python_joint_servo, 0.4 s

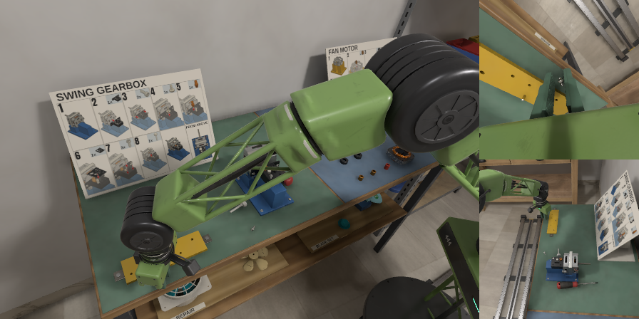R joints -15 50 80 0 51 14, 968 250 2, 0 0 -100, -3 100 0, 18. Torso joints 562. Base. Camera 794 536 680, 7 -74 -67, -98 -16 8
arm.servo_j([-0.269, 0.871, 1.390, -0.001, 0.883, 0.238])
arm.gripper.move(0.018)
torso.move(0.562)
base.move(0.000, 0.000, 0.000)

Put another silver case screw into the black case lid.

arm.servo_j([-0.269, 0.879, 1.393, -0.001, 0.871, 0.232])
arm.gripper.move(0.000)
